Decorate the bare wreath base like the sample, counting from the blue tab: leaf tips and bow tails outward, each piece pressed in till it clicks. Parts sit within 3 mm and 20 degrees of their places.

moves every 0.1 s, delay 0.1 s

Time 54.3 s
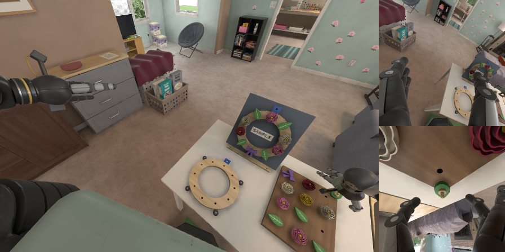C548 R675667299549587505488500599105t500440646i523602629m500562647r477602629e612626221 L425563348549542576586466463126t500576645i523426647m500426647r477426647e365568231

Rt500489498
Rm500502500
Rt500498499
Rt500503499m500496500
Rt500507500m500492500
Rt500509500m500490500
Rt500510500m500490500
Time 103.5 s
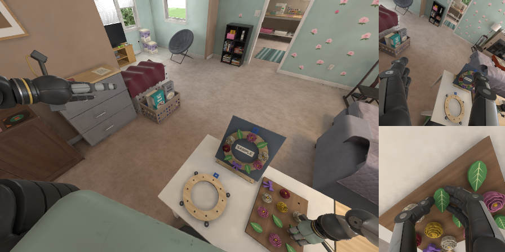C548 R630706267500600500408500460028t500477644i523514647m500522647r477515647e642583214 L425563348549542576586466463126t500576645i523426647m500426647r477426647e365568231

hold
hold
R500494499
R500487499
R500480499501500501500
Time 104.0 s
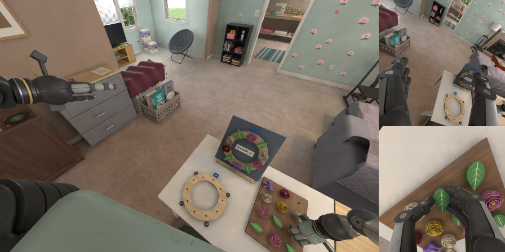C548 R630704267500600500408500460028t500477644i523514647m500522647r477515647e643582214 L425563348549542576586466463126t500576645i523426647m500426647r477426647e365568231

R499477499503500501500
R495477502507501502500
R489481505511502503500
R479490512513502505500t500524490i500487494m500486495r500486494
R468497520513503508500t500525489i500486494m500485495
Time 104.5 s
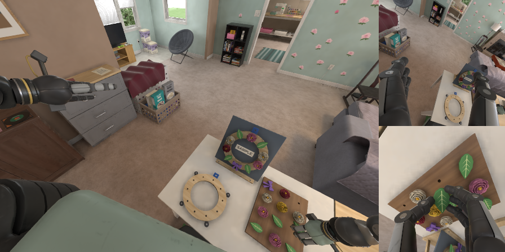C548 R627693269497599512408502462028t500477644i523514647m500522647r477515647e644574206 L425563348549542576586466463126t500576645i523426647m500426647r477426647e365569231

R459500527510505509500
R454501530507505510500t500528487i500485493m500484494r500484493
R451501532503505509500t500530486i500484493m500483494r500483493
R451501532498505508500e496521533
R452500533496505507500e494522540
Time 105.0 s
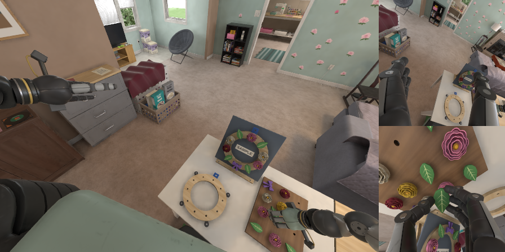C548 R606692282483595525405492469027t500477644i523514647m500522646r477514646e643579209 L425563348549542576586466463126t500576645i523426647m500426647r477426647e365568231

R453501532495505505500e491522542
R451501532494504505500
R453500532494504505500
R452500532494504504500
R452500532495504503500
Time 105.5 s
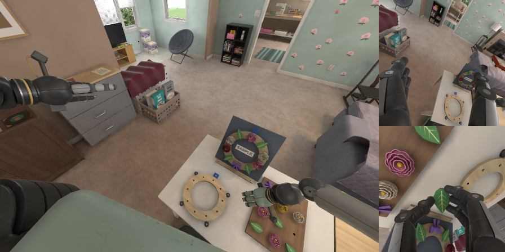C548 R576693302474595517405478480027t500477644i523514647m500522646r477514646e637593232 L425563348549542576586466463126t500576645i523426647m500426647r477426647e365569231

R452501531495504503500
R451501533494504502500e469513550
R452500532494504501500e464509551
R452500532495503499500e459507550
R451500532495503495500
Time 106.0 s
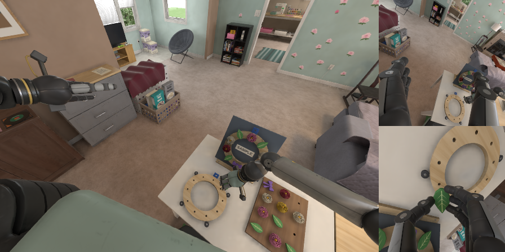C548 R550692319471595509404472490027t500477644i523514647m500522646r477514646e620601258 L425563348549542576586466463126t500576645i523426647m500426647r477426647e365569230

R453500531494504491500
R455500529495504487500t500531485i500483492m500482493
R461503525496503485500
R472507518497502486500
R484511510499501489500
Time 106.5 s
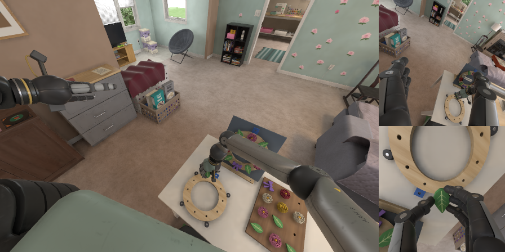C548 R527693334491600500400491497027t500477644i523513646m500522646r477514646e587601284 L425563347549542576586466463126t500576645i523426647m500426647r477426647e366568230

R493515503500501493500
R499517500
R501515498
R501511498
R500506499
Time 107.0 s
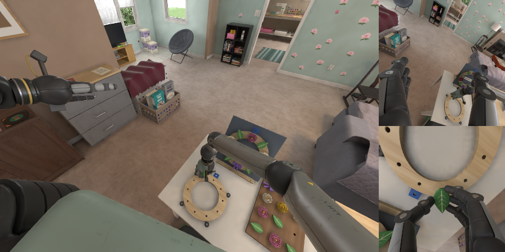C548 R524701336500600500400500499027t500477644i523513646m500522646r477514646e572602288 L425563347549542576586466463126t500576645i523426647m500426647r477426647e365568230

R500503499
hold
hold
hold
hold
hold
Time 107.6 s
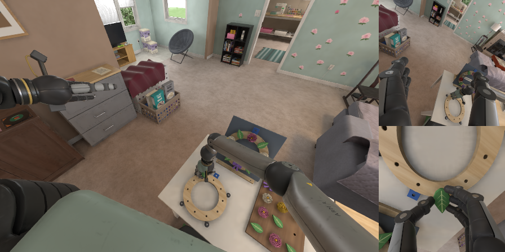C548 R524702336500600500400500499027t500477644i523513646m500522646r477514646e572602288 L425563347549542576586466463126t500576645i523426647m500426647r477426647e365569230

hold
hold
R501500499
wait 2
R501501499
R500502499500499500500
R499504499500497500500
R499507499500497500500
R499509499500498500500
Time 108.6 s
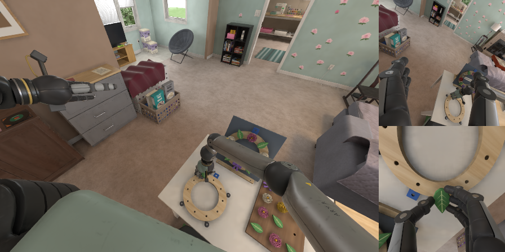C548 R524703336500600500400500496027t500477644i523513646m500522646r477514646e571602288 L425563347549542576586466463126t500576645i523426647m500426647r477426647e365569230

R499509499501498500500
R500507499
R501507499500500500500i500484493r500482492
R501506499
R501504499
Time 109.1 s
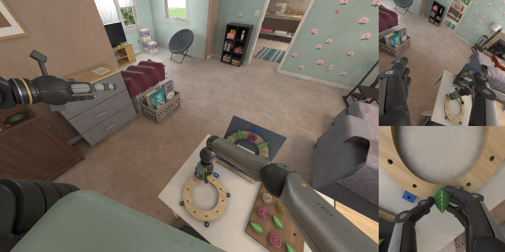C548 R523707336500600500400500494027t500477644i523513646m500522646r477514646e569603288 L425563347549542576586466463126t500576645i523426647m500426647r477426647e365569230

R501503499
hold
hold
hold
R500505499
R500511499
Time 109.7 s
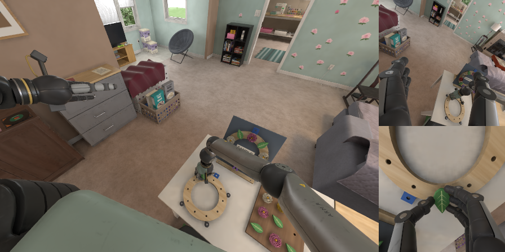C548 R524708336500600500400500494027t500477644i523513646m500522646r477514646e568604287 L425563347549542576586466463126t500576645i523426647m500426647r477426647e365569230

R500514499
R500516499
R501517499t500532484i500484493m500484495r500484493
R501516499
R501511499
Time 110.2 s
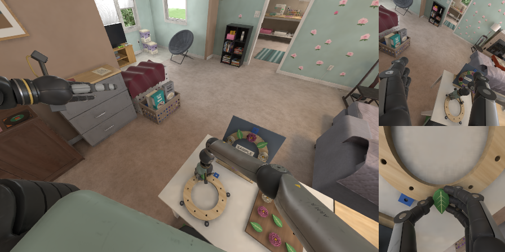C548 R524710338500600500400500494027t500476644i523512645m500521645r477513645e565605289 L425563348549541577586466463126t500576645i523426647m500426647r477426647e366569232

R501505499
R501500499
R501497499
R501496498
R500495498
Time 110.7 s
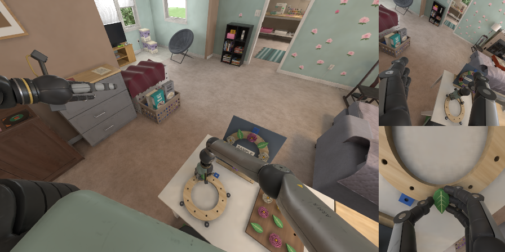C548 R523709336500600500400500494027t500476644i523513645m500521645r477513645e567604287 L425563348549542576586466463126t500576645i523426647m500426647r477426647e365568230

hold
hold
hold
hold
R501502499t500517494i500491497m500492498r500492497
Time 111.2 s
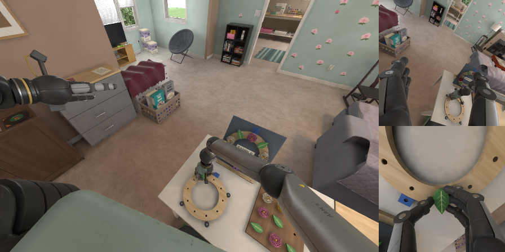C548 R523708336500600500400500494027t500476644i523513646m500521646r477513645e568604287 L425563347549542576586466463126t500576645i523426647m500426647r477426647e365569230

R501503499t500499500i500499500m500499500r500499500
R501503498i500501500m500501500r500501500
R500502498
Rt500501500i500501500m500501500r500501500
Rt500500499i500501500m500501500r500501500
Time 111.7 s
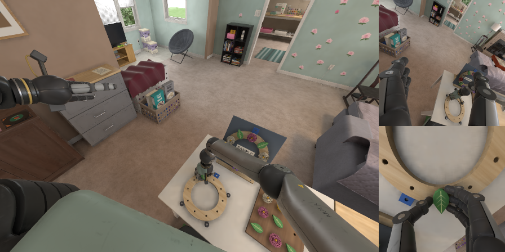C548 R523709336500600500400500494032t500474644i523514646m500523646r477515646e567605287 L425563347549542576586466463126t500576645i523426647m500426647r477426647e365569230

Rt500497500i500504500m500504500r500504500
Ri500505500
Rt500498500i500504500m500502500
R501499499t500498500i500505500m500501500r500504500
R501494499t500495500i500510500m500504500r500510500
R501487499t500496500i500510500m500503500
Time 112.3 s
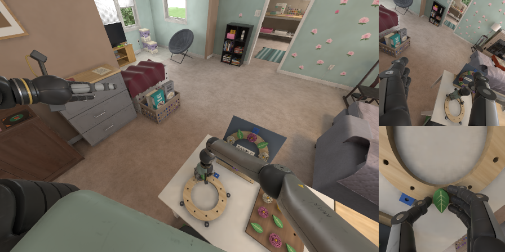C548 R524709336500600500400500494038t500471644i523520646m500526646r477520646e567605287 L425563347549542576586466463126t500576645i523426647m500426647r477426647e365569230

R501479499502500501500t500498501r500507501
R502475498503500503500t500500501r500504501
R507476495505500505500e538493495
R514480490508499507500t500501500r500501500e551496486
R526488482511498508500m500500501e564501472
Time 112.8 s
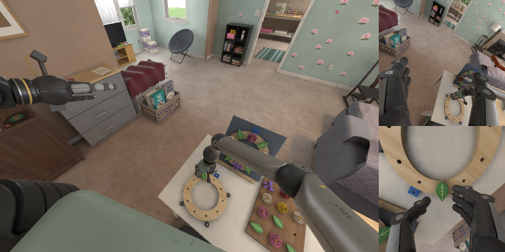C548 R525698335496600505400496494043t500468645i523529646m500529646r477529647e580602286 L425563347549542576586466463126t500576645i523426647m500426647r477426647e366569230

R537496474513497508500e571503459
R546501466512496506500
R550501463510495503500
R551501464507494499500
R552502464505494496500
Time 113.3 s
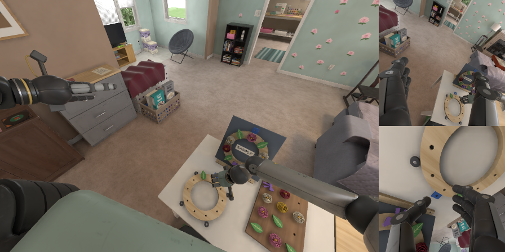C548 R547695321485595526402489485043t500469645i523529646m500529647r477529647e615602265 L425563348549542576586466463126t500576645i523426647m500426647r477426647e365569230

R550501466503494495500
R552501465502494494500e532479460
R553501465502494493500e529477459
R552502464502494493500e525478457
R552502464501494492500e521478458
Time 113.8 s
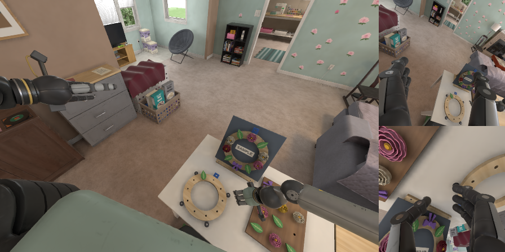C548 R576695303492595529404501473043t500469645i523529646m500529647r477529647e634593242 L425563348549542576586466463126t500576645i523426647m500426647r477426647e365569230

R552501465499494492500
R552500466494495493500
R550501466489495494500
R546501471486496496500
R540501475484497499500
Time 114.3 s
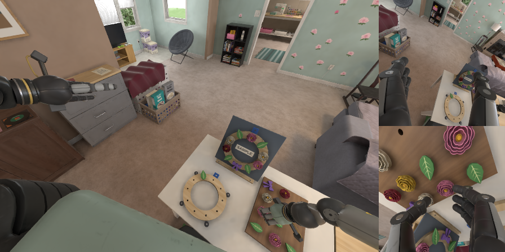C548 R604695285502598519408509462043t500469645i523529646m500529647r477529647e642582224 L425563348549542576586466463126t500576645i523426647m500426647r477426647e365569231

R528503483486498501500
R516506490489498502500
R507509496
R502510499497500500500
R500509499
